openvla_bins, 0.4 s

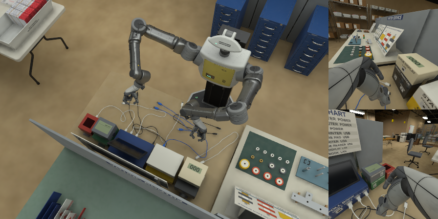R -232 -39 1821, 7 84 54, -100 6 3, 13, tips 16 30 122, 18 72 123, 7 47 80, -11 43 71. L 213 201 1718, -28 83 48, -88 -42 22, 12, tips 16 -31 122, 18 -71 123, 7 -47 80, -11 -43 71. Base. Camera 1838, -5 -43 -90

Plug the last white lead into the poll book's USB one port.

128 128 128 128 128 128 33 128 128 128 128 128 128 128 128 128 128 128 128 128 128 128 128 128 128 28 128 128 128 128 128 128 128 128 128 128 128 128 127 221 128
